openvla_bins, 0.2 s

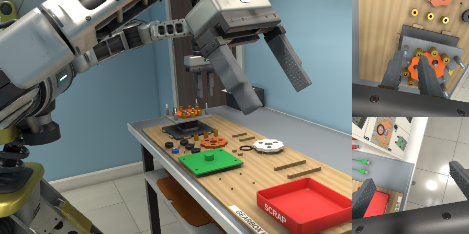R 115 -32 410, 47 87 -15, -68 25 -69, 110. L 93 -76 1133, 8 96 27, -93 17 -33, 24. Base. Camera 378, -8 -96 -27

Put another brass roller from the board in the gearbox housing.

128 128 128 128 128 128 255 141 146 105 128 128 128 55 128 128 128
